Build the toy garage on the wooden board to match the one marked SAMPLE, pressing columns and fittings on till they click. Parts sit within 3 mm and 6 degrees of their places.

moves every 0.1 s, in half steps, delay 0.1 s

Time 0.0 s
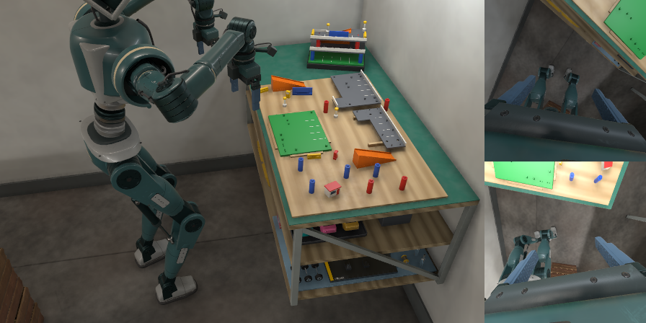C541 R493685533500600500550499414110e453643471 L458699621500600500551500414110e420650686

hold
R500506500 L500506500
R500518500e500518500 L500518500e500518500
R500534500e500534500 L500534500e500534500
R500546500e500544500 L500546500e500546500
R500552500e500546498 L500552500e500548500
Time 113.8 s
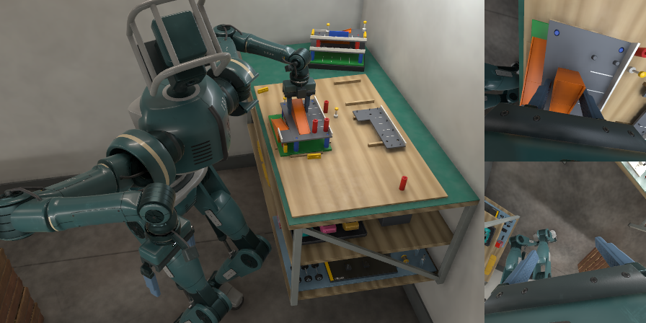C541 R452705395500600499445499416110e378662402 L539744598500600499599500514052e473685634

L500468500
Re500500500 L504436497e504498501
L516412484e531498504
L534408467e566494507
L558442443e606488505
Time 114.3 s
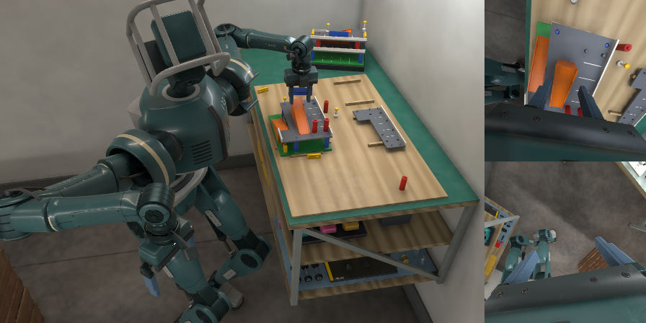C541 R451705395500600499445499416110e378662402 L541729596501600499599499514052e475684634

L579484420500500502482e639492496
L590510408e651496482
L592520408e643504469
L590524408
L590524408
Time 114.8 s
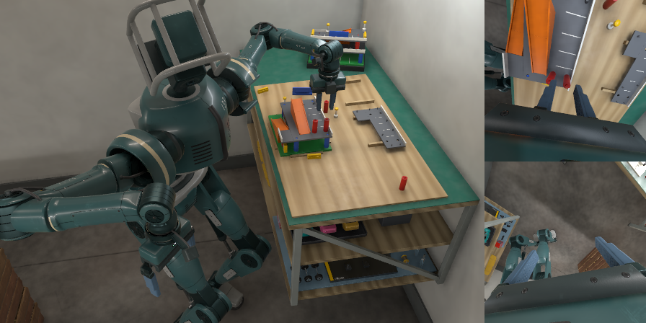C541 R452705395500600499445499416110e378662402 L562727574499600500599501514034e509683631

L590522408
L592522408
L592524410502500498500
L592524410
L590522410e581510405
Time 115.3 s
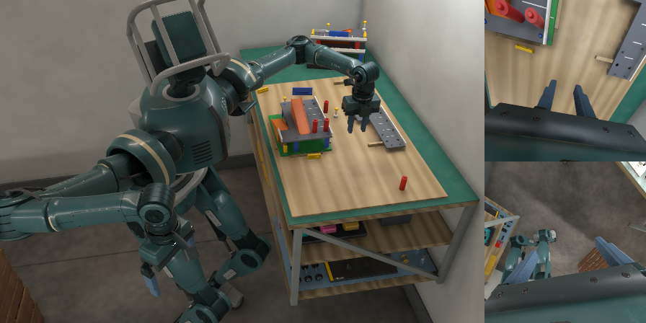C541 R452705395500600499445499416110e378662402 L586733549499600500599501514034e540688612

L590522410499500496500e571506401
L592520410
L592522410
L589522414
L578526424
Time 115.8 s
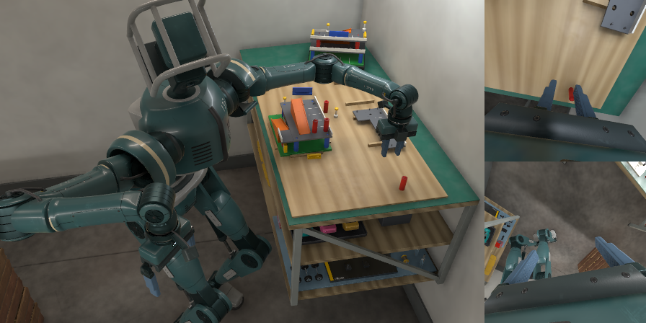C541 R452705395500600499445499416110e378663402 L609739525499600499599501514034e558691584

L555534448
L532538473501500496500
L517528491
L508510497500500498500
hold
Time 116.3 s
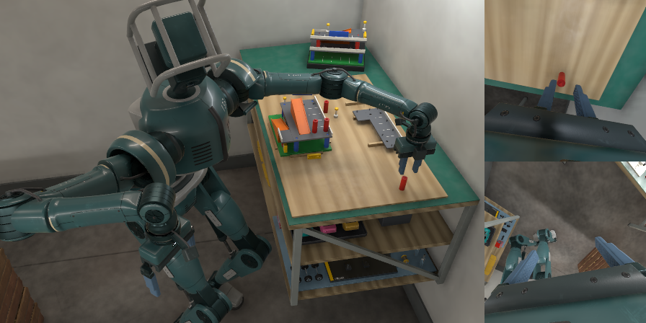C541 R452705395500600499445499416110e378663402 L619746514500600500599500514034e562693564

L500500502
hold
hold
hold
L493528495
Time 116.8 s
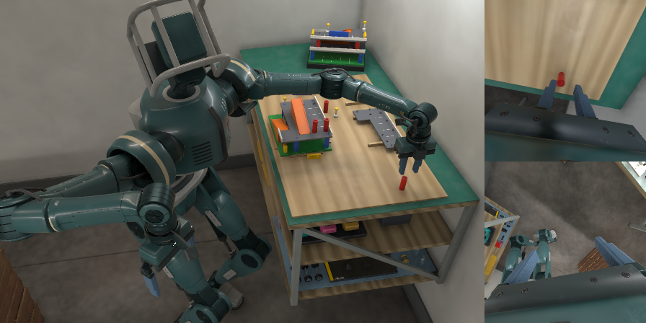C541 R452705395500600499445499416110e378663402 L619746514500600499599500514034e562693564

L487554492
L489560494
L496548499500500500466
L498526500
L500510500
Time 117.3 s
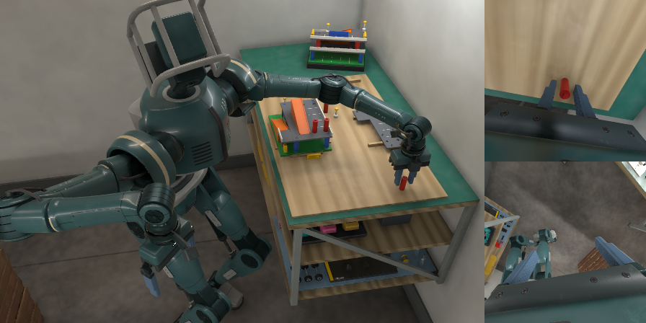C541 R452705395500600499445499416110e378663402 L617758513500600500599500514029e561698564

L500500500
hold
hold
L498496500
L495472507
L488448518
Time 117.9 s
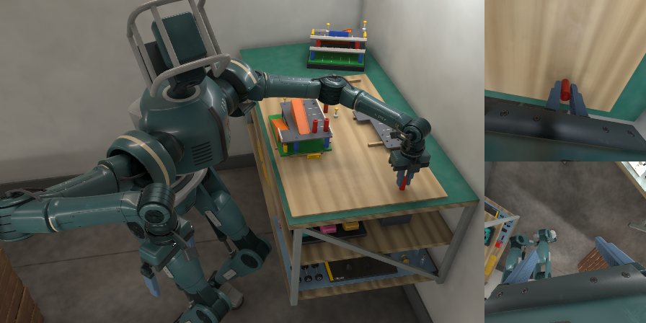C541 R452705395500600499445499416110e378663402 L616758513500600500599500514017e561699564

L466444545
L444454575
L433462595
L427468599
L426472600
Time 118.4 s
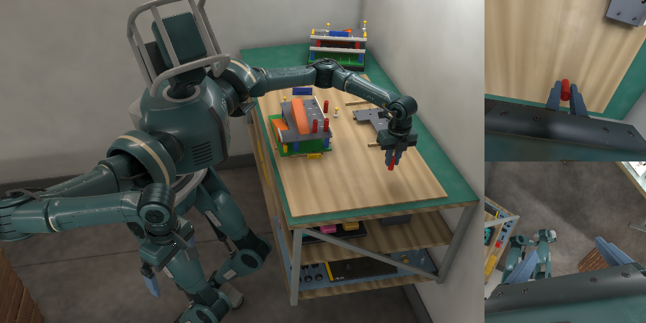C541 R452705395500600499445499416110e378663402 L607746528501600500599499514017e557694585

L427472597
L427474597
L429472599
L427472599
L427472599499500504500
